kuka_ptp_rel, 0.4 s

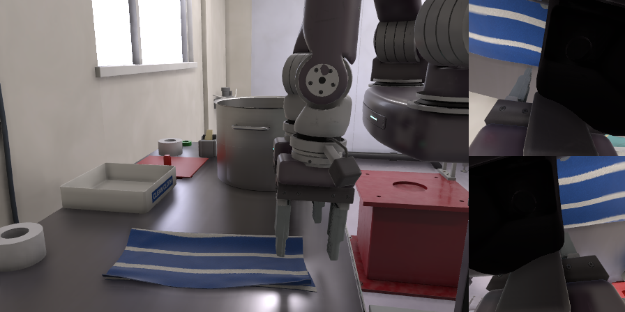R joints -60 37 29 86 0 26 -37, 270 173 64, 1 2 -100, 99 13 2, 42. L joints 26 1 61 115 -33 0 -75, 260 289 65, 6 2 -100, -99 -14 -6, 60. Torso joints 831. Base. Camera 268 770 315, 18 -95 -25, -98 -19 -1

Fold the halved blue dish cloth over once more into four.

R: PTP_REL {A1 -0.66, A2 5.50, A3 0.95, A4 -3.56, A5 -5.49, A6 -2.80, A7 2.57}
R: GRIP(35.0)
L: PTP_REL {A1 -0.29, A2 -3.64, A3 16.09, A4 -12.71, A5 1.70, A6 0.04, A7 1.44}
L: GRIP(34.8)
